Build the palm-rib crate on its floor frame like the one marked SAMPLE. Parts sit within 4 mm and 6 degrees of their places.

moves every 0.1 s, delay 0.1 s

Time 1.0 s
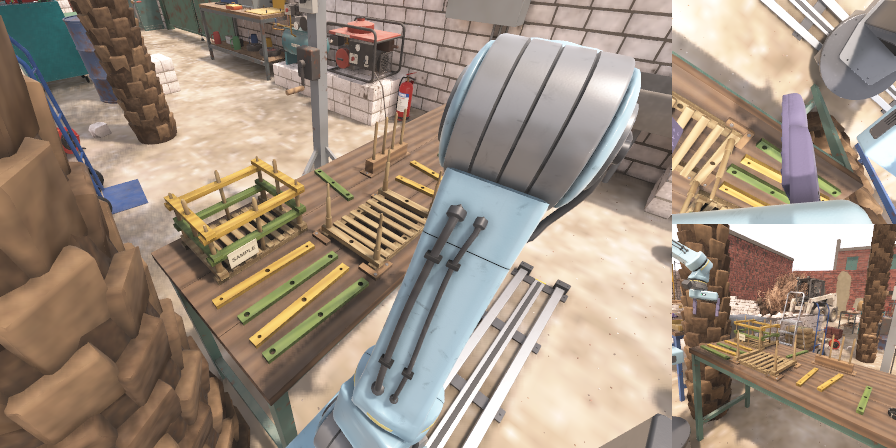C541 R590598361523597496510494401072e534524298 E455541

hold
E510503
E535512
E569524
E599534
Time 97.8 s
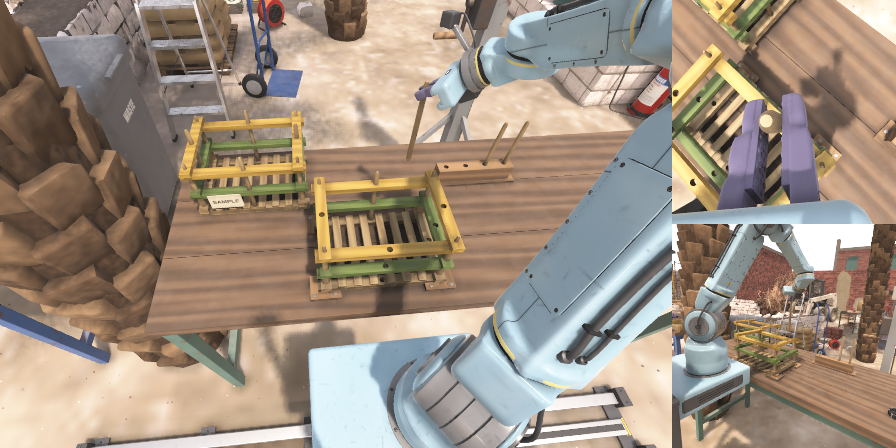C554 R543590389436564542554498584010e573523293 E494554

R455489471500488500500e481491486
R455491471500488500500
R455493470500487500500
R455493470500487500500
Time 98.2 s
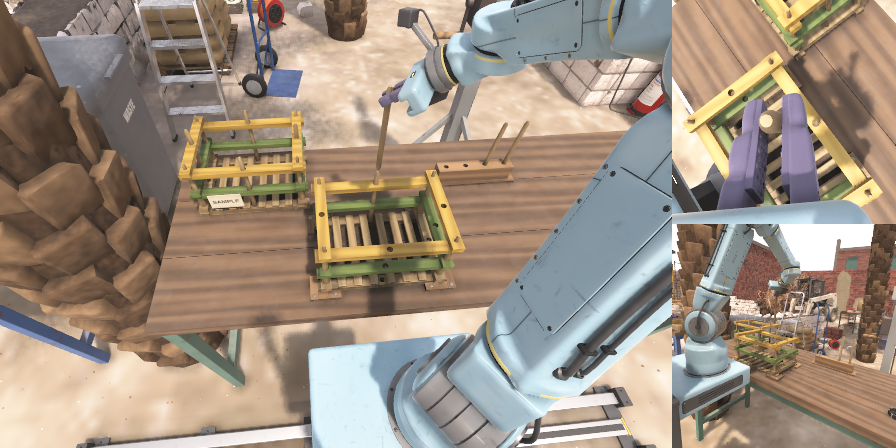C554 R523585376429564529537499593010e564519287 E494554

R455493470500487500500
R455496470500487500500
R458505472500488501500
R464515476500490501500
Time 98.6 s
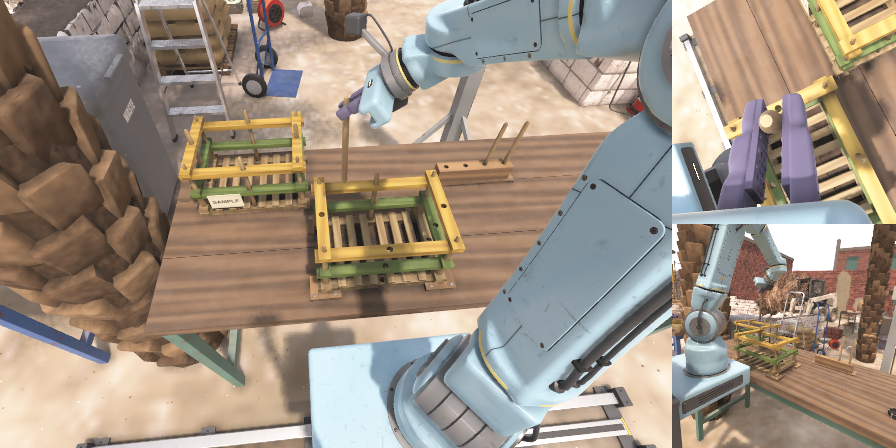C554 R503583364425564515519499598010e556516283 E494554

R479526486500494500500
R493532494e514507521
R500528499e515507520
R502519501e509506514
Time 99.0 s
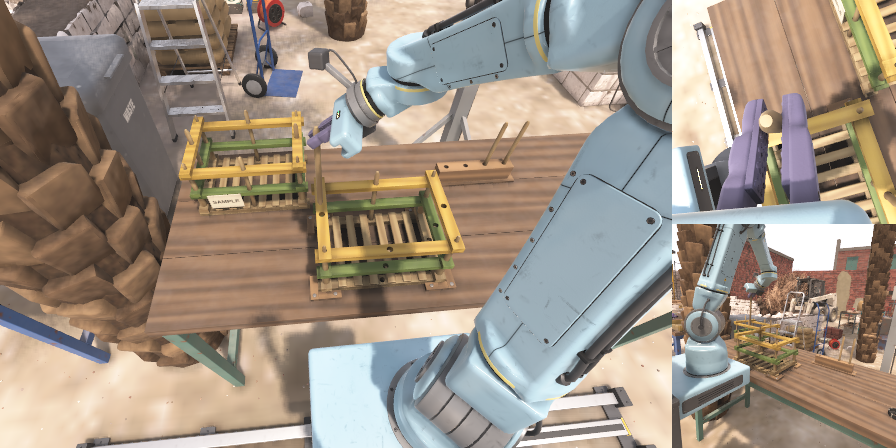C554 R493591357424564508509499600010e558518288 E494554

R500510500
hold
hold
hold
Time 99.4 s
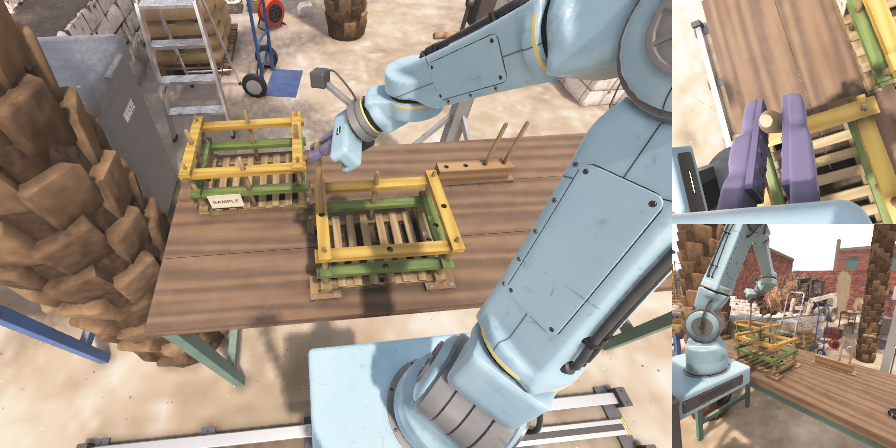C554 R493598357424564508509499600010e560519292 E494554

R500507501
R500514501
R500518501
R500520500
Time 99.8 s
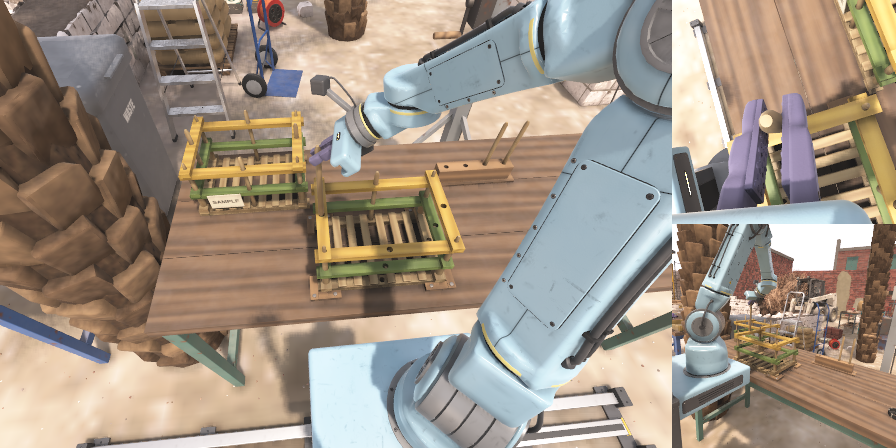C554 R493602357424564508509499600010e561520294 E494554

R500526499
R500532500
R500531500
R500527500
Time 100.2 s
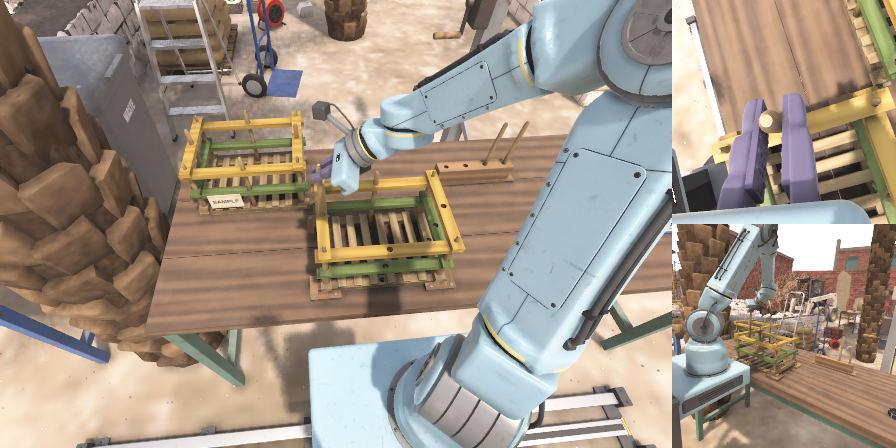C554 R492614357424564508509499600010e566525303 E494554

R500524499
R500524500
R500528500
R500532500e518527529
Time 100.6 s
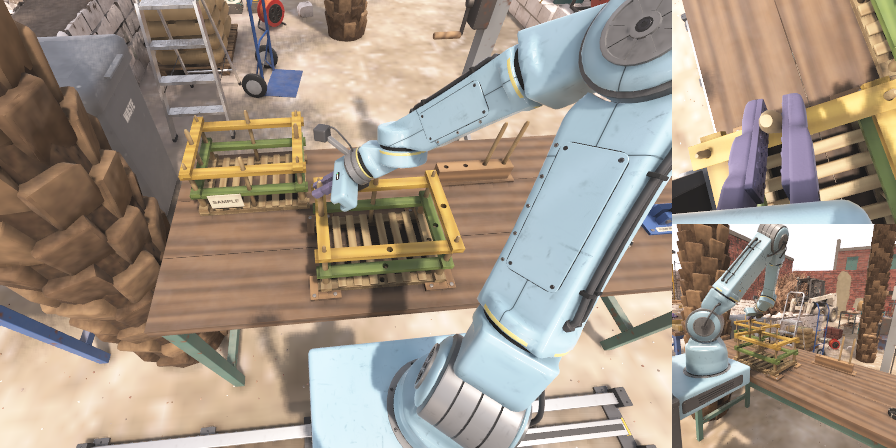C554 R492626357424564508509499600010e571532313 E494554

R501528500e518527526
R501523500e515523521
R500517500e510518515
R500513500e508515511
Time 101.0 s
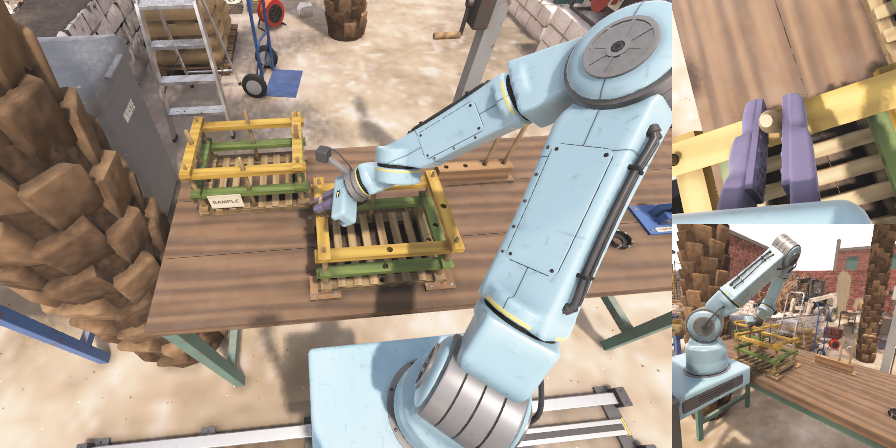C554 R492637357424564508509499600010e578543324 E494554

R500507499e504508506
Re501502502
R500500500e500500500
Re499500500
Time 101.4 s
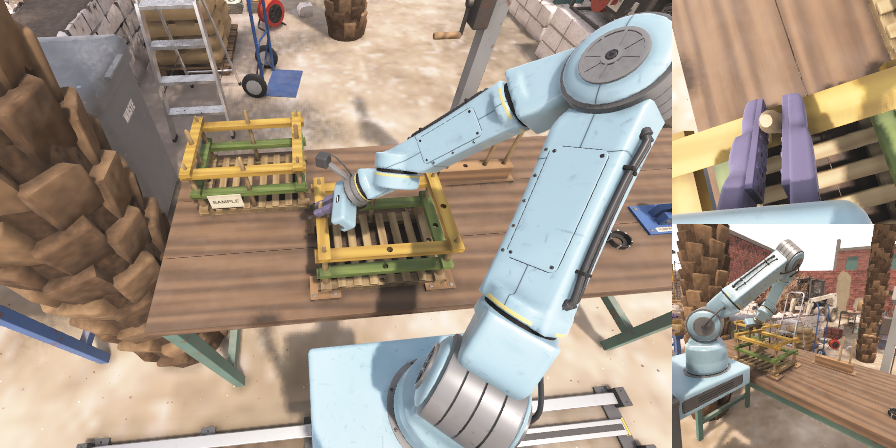C554 R492640357424564508509498600010e581547327 E494554

hold
R499500500500500500524
R500500501
R500500502
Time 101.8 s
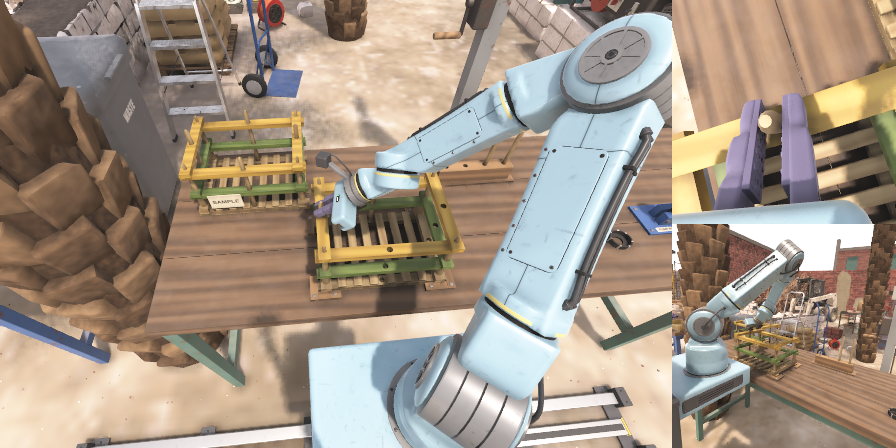C554 R492640357424564508509499600015e581547327 E494554

R500498502
R500495502
R500487501
R501478501
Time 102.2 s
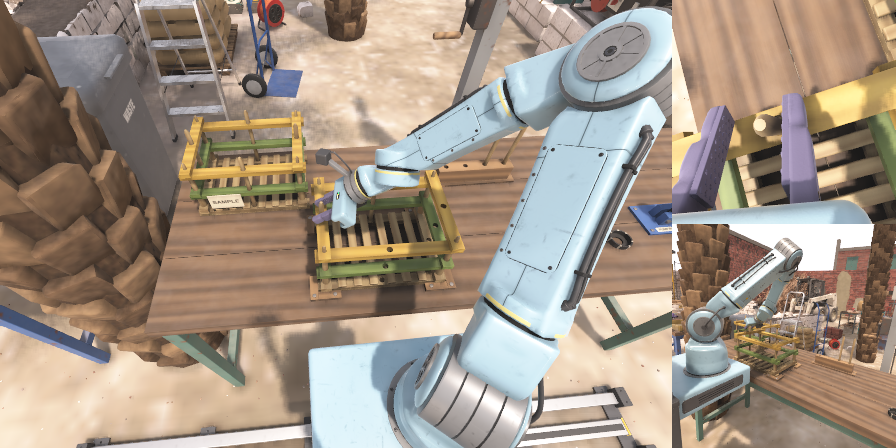C554 R492638358424564508509499600034e579546326 E494554

R508468504500502500500
R517465508500504500500
R531477515500507500500
R542492521500510500500
